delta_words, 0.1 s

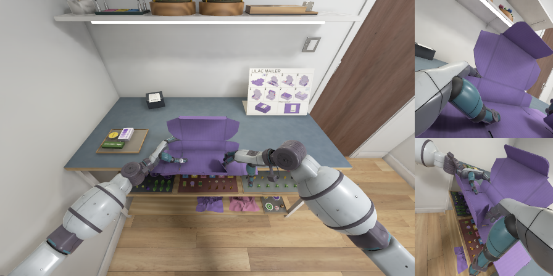R 136 590 367, -17 99 -2, -74 -11 66, 119, tips 22 -14 152, 30 131 153, 5 130 154. L -126 597 504, 89 38 23, 5 42 -91, 89, tips 34 -8 155, 30 -118 154, 6 -116 155. Base. Head 0 45. Camera 1446, 0 71 71, 100 0 0

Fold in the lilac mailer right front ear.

R right 45 down 1 away 19 tipaway 0t500500500i500499501m500500500 L right 4 down 10 near 1 tipaway 1 open 8t487508499i500502500m500501500 B500500500 E499500
